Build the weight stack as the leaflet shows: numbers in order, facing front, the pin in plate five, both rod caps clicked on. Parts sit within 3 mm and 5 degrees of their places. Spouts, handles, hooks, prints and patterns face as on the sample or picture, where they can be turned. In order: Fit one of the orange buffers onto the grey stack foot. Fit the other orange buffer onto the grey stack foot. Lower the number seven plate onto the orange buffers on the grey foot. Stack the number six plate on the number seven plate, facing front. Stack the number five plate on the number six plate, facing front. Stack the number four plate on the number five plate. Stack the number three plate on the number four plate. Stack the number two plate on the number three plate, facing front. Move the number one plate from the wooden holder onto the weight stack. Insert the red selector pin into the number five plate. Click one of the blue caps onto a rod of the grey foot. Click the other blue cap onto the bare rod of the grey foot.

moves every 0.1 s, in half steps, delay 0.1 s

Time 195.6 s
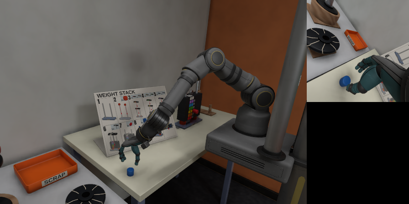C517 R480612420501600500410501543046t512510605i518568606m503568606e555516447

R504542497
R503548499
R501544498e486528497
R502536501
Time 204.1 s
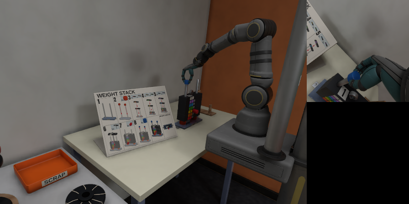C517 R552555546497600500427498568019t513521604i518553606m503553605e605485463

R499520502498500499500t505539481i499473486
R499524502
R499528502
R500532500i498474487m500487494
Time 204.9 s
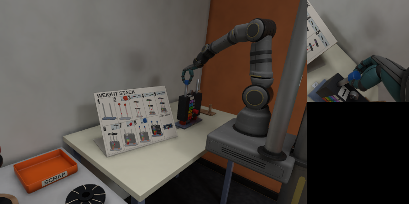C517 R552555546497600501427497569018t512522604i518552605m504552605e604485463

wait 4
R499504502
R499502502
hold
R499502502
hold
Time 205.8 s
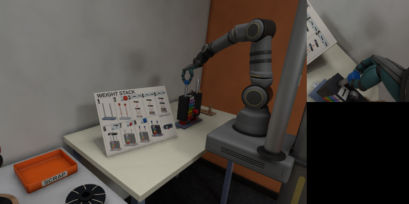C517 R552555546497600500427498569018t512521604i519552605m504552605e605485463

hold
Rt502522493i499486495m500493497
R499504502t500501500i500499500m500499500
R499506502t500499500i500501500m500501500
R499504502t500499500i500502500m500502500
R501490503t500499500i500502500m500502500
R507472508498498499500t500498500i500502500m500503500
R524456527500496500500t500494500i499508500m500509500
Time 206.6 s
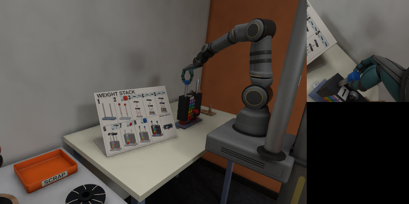C517 R552555546497600500427498569024t512518605i519555606m504554605e605485463

R547452548500492500500t501489499i499513500m500513500
R567466570500490500500t501492500m500511500
R578486584499486497500t500496500
R583512591499484497500
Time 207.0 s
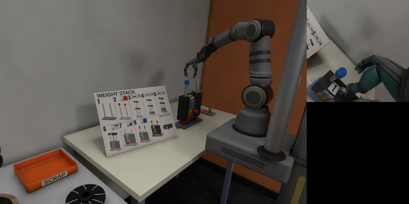C517 R559546553498600500425498566044t513509604i518566606m504566605e604485465

R580534592501484498500t500501500
R573556588500482500500
R563574583501482498500
R550590576501482498500
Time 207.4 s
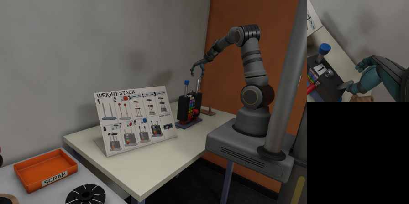C517 R573550570499600499418500557046t513509605i518568606m504568605e599491480

R539600572501484498500
R528606567502486501500
R521610563502488501500
R515616553503490499500
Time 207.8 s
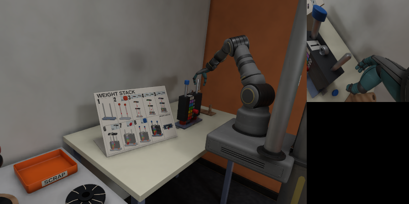C517 R581567583500600499412500548046t513509605i518568606m504568605e599503498

R512620542501492498500
R509624530
R505626521500496500500
R504622514
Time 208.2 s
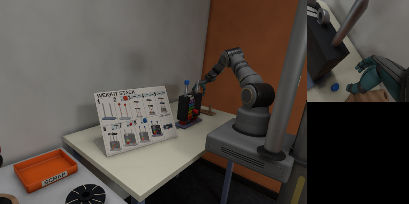C517 R584588591500600499410501543046t513510605i518568606m504568605e601517510

R502612510e501564528
R500588504
R499562502
R500534500
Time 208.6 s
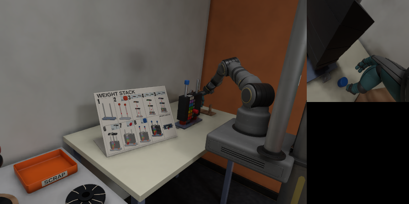C517 R584608593500600499409501542046t513510605i518568606m504568605e601529515

hold
hold
hold
hold
hold
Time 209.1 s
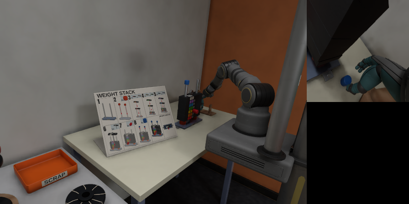C517 R584612593500600499409501542046t513510605i518568606m504568605e602531516

hold
hold
R498500499
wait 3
R500516500502500501500
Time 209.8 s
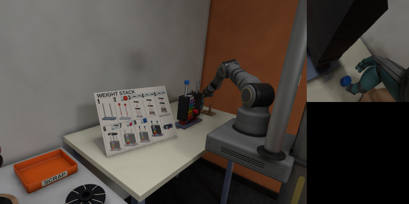C517 R584612593500600499409501542046t513509605i518568606m504568605e601531516

R500530500
R500544500502500501500
R500548500
R500544500
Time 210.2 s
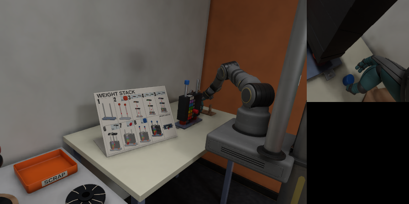C517 R584617593500600500409500542046t513510605i518568606m504568605e602533517

R500536500
R500522500
hold
hold
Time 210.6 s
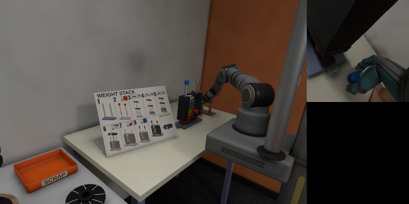C517 R584623593500600500409500542046t513510605i518568606m504568605e603537518

hold
Rt500505500i500495500m499495500
hold
Rt500505500i500495500m500495500
Rt500505500i500494500m500495500
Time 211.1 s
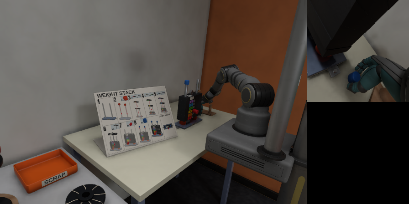C517 R584623593500600500409500542038t513513605i518564606m503564605e603537518

Rt500504500i500493500m500495500
Rt500504500i500493500m500495500
Rt500505500i500493500m500495500
Rt500505500i500493500m500495500
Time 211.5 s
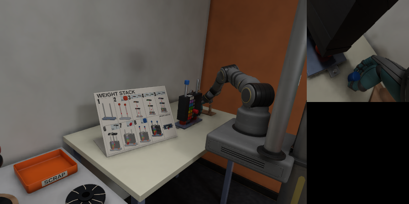C517 R584623593500600500409500542027t513518605i518557606m503558605e603537518

Rt500505500i500493500m500495500
Rt500500499i500498499m500495500
Rm500497500
Rt501508498i499493498m500499499
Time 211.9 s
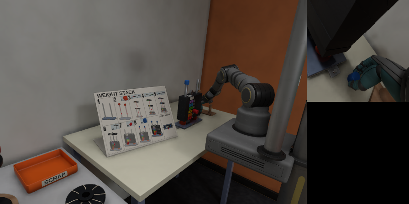C517 R584623593500600500409500542023t513518605i518553606m503553606e603537518

Rt501514498i499491498m500499499
hold
R500496500t501512498m500498499
R500484500
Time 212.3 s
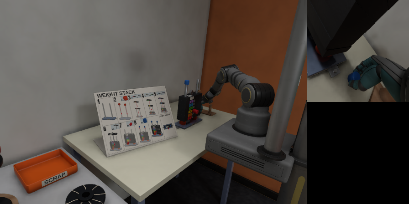C517 R584623593500600500409500542021t512520605i518553606m503554605e603537518

R500462500i500490497
R498438499
R498414499
R497394496500502500500
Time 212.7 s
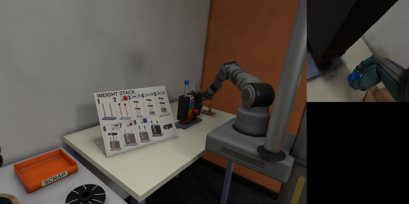C517 R584615593500600501409499542021t512520605i518553606m503554605e602533517

R497384494500504500500
R496380491500506500500e485428465
R494378490500508500500t501512497i499490497m500497499
R490378488500510500500t501513497i499489497
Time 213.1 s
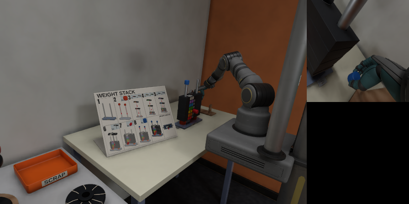C517 R583594592500600501411499545021t512520605i518553606m503554605e601520512

R490380485498512499500
R488380480498514499500t502514496i499488496m501496498
R486382475498518499500
R484382471500518500500
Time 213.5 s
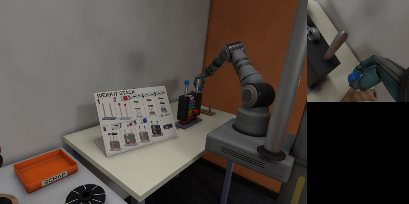C517 R582571589500600501414500552020t512520605i518553606m503553605e599508504

R481388463499520502500m500497499
R477394449499520502500
R474414434500520500500
R470444421500516500500
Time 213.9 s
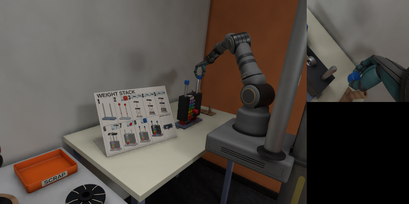C517 R578551582499600501422499562020t512520604i518552606m504553605e598498492

R473480427498512499500
R481510449498508499500
R491522475
R496518491
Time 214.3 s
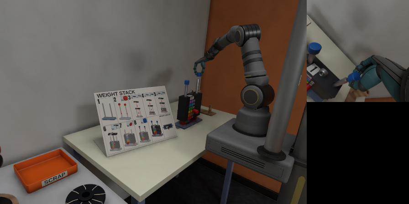C517 R574547570500600501427499568020t512520604i518552606m504553605e599489478

hold
hold
Rt503515497
hold
hold
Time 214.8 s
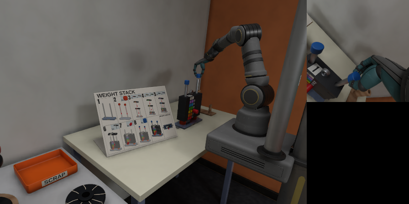C517 R573548569500600500427500568020t512520604i518552606m504553605e599489476

hold
R499506502
R500512504
R500516504
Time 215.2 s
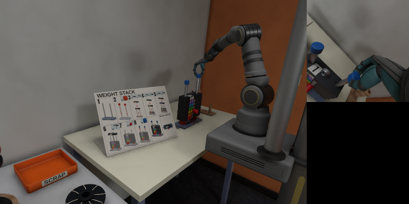C517 R573548569500600500427500568020t513520605i518552606m504553605e599489477

R500516504
R499516502
R500516500
R500516500
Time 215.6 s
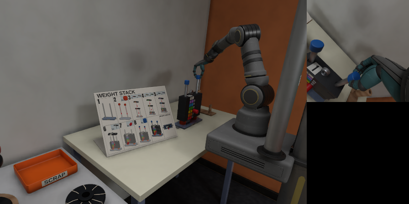C517 R573550570500600500427500568020t513520605i518552606m504553605e599489478

R500516500
R499516502
R499516502
R500516500
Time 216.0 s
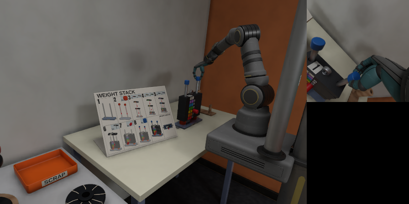C517 R573553570500600501427500568020t513520605i518552606m504553605e599490478

hold
hold
hold
R499504502t504521494i499485495m500495499
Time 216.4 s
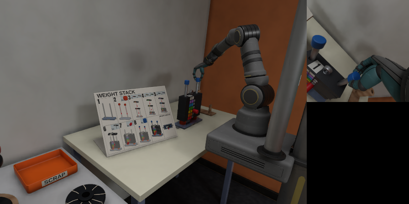C517 R573555570500600500427500568020t513520605i518552606m504553605e599490478

R499510502t505533487i498477490m500491497
R499514502t506540480i498472486m500489495
R497518501
R497522501t506540480i497471485m501489495
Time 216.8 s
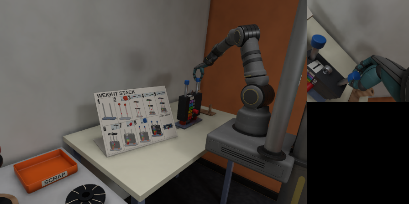C517 R573555570500600501427499568018t513521604i519552606m503552605e599490478

R496526503
R496528503
hold
R497528501
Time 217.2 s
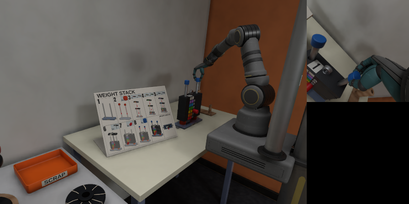C517 R573555570499600502427499568018t513521604i518552606m503552604e599490479

hold
hold
R497514501500500500500t503528490i499480492m500492497
R499504502t500507499i500495499m500498500
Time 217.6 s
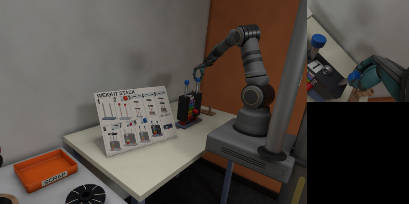C517 R573555570500600502427499568018t513521604i518552606m503552604e599490479

R499502502t500499500i499501500m500501500
R499500502t500498500m500501500
R499492502i498503500m500502500
R500482500t500499500i499503500m500503500
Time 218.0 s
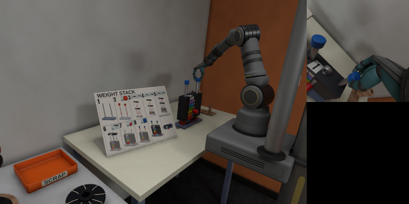C517 R573555570500600502427499568023t512518605i520553606m503553605e599490478

R501476498t500496499i499509499m501507500
R504476497498500499500t501495499i498509499m501508500
R503484499t501498500i499506499m500505500
Rt500501500i499502500m500502500
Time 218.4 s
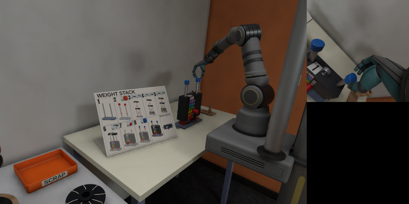C517 R574550570500600501427499568034t513514604i518562605m504561605e600489477

R500500500i500499500
Rt500502500i500499500
hold
Rt500502500i500497500m500498500
Rt500508500i500492500m500492500
Rt500511500i500488500m500489500
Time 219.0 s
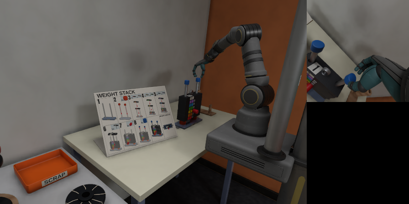C517 R574550569500600501427499568032t513517604i518561605m503561605e600489477

Rt500511500i500495500m500490500
Rt500503500i500494500m500495500
Rt500503500m500498500
Rt500502499i500496499
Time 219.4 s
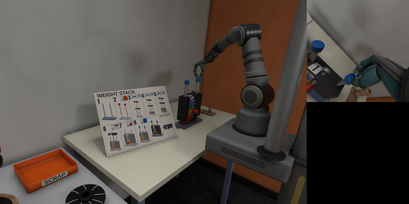C517 R574550569500600501427499568011t513527604i518552606m503550605e600489477

Rt501513496i499491497m500495498
Rt500501500i500499500m500499500
R500504500498500499500t501506498i500495498m500498499
R502506501t499495502i501504501m500502501
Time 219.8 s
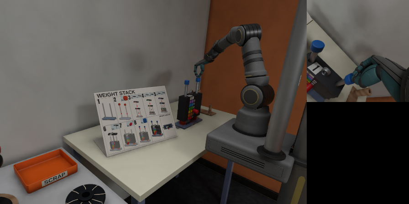C517 R574550569500600501427499568000t513534602i517545604m503547604e600489477

R502510501t499497502
R500514500
R500516500i500502501
R500518500
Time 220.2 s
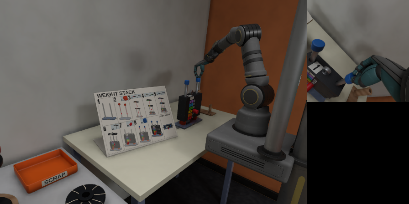C517 R574550569500600500427500568006t512530605i518548605m503548605e599489477

R500524500e491504504
R499528502m500501501
R499532502i500502501
R499538502t501500499
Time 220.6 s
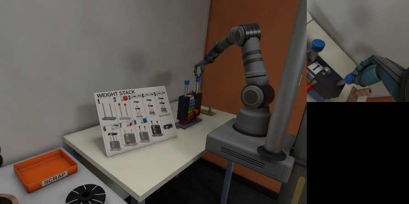C517 R574551569500600501427499568006t512530605i518548605m503548605e599489477

R499542502t501500499i499503501m500502501
R502544501
R500504504498500499500i500505502m500503502
Ri500505502
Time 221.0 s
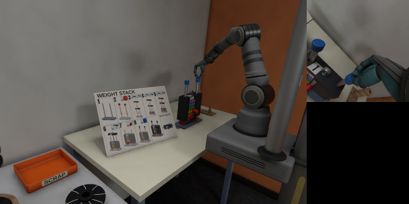C517 R574551569499600502427498568006t512528604i517547604m503548604e599489477

R500504504498500499500i500505502m500503502
R500506500
Ri500499499m500503501
Ri500498499
R500504500498500499500t500497501i500501499m500506501
R500494500t500491501i500508500m500513501
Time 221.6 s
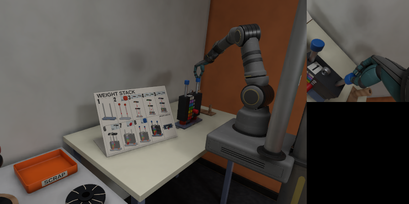C517 R574551570499600501427499568008t513529604i517550606m504549605e599489477

R500478500t500486500i500513500m500517500
R504452497t500483500i500517500m500519499
R508430493t500486500i500514500m500512499
R521418482i500508500m500505500
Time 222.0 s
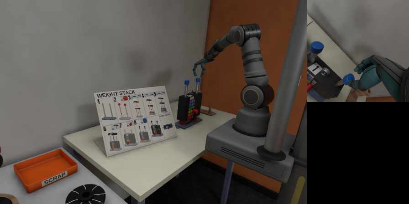C517 R574547569500600500427500568034t513517605i517562606m504566606e599489476

R535416469
R543422462
R544432460
R536450467
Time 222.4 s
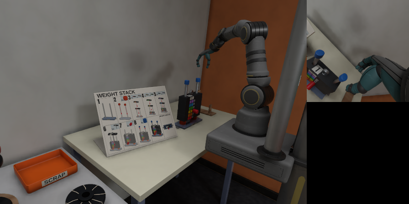C517 R579531565500600501427499568049t513508605i517570606m503571605e604487471

R526466477
R513484489
hold
hold
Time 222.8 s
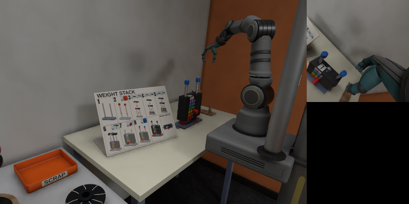C517 R585523560500600501427499568050t513508605i517570606m503571605e607485466

hold
R500504500
hold
hold
